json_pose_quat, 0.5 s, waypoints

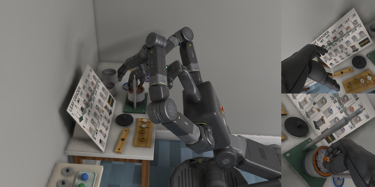R 486 -176 110, 3 -12 -99, 96 30 0, 12, tips 15 34 124, 21 61 125, 4 62 125, -13 57 122, -28 59 109. L 477 71 350, 0 0 -100, -100 0 0, 96, tips 15 12 123, 21 -106 124, 4 -106 125, -13 -107 122, -28 -104 102. Base. Camera 343 1272 1132, 7 -81 -59, -100 -8 0
{"right": {"position": [0.486, -0.176, 0.110], "rotation": [0.049, 0.592, 0.804, -0.037], "gripper": 0.012, "thumb": [0.015, 0.034, 0.124], "index": [0.021, 0.061, 0.125], "middle": [0.004, 0.062, 0.125], "ring": [-0.013, 0.057, 0.122], "little": [-0.028, 0.059, 0.109]}, "left": {"position": [0.477, 0.071, 0.350], "rotation": [0.000, 0.707, -0.707, -0.001], "gripper": 0.096, "thumb": [0.015, 0.012, 0.123], "index": [0.021, -0.106, 0.124], "middle": [0.004, -0.106, 0.125], "ring": [-0.013, -0.107, 0.122], "little": [-0.028, -0.104, 0.102]}, "base": [0.000, 0.000, 0.000]}

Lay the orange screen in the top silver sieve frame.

{"right": {"position": [0.486, -0.176, 0.096], "gripper": 0.015, "thumb": [0.015, 0.032, 0.124], "index": [0.021, 0.063, 0.125], "middle": [0.004, 0.064, 0.125], "ring": [-0.013, 0.058, 0.122], "little": [-0.028, 0.060, 0.109]}}
